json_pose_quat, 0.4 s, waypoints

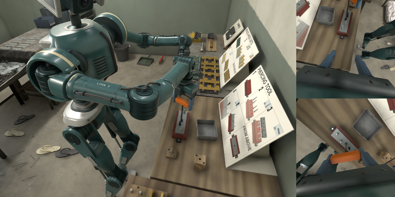R 450 36 975, -1 0 -100, 85 -53 -1, 79. L 419 259 970, 1 -57 -82, -100 -1 -1, 62. Base. Camera 498 -650 1548, -23 75 -62, 97 25 -6
{"right": {"position": [0.450, 0.036, 0.975], "rotation": [0.003, -0.874, -0.485, 0.001], "gripper": 0.079}, "left": {"position": [0.419, 0.259, 0.970], "rotation": [0.208, 0.678, -0.671, 0.216], "gripper": 0.062}, "base": [0.000, 0.000, 0.000]}

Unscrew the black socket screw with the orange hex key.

{"right": {"position": [0.450, 0.036, 0.976], "rotation": [0.002, -0.999, -0.036, -0.006], "gripper": 0.065}}
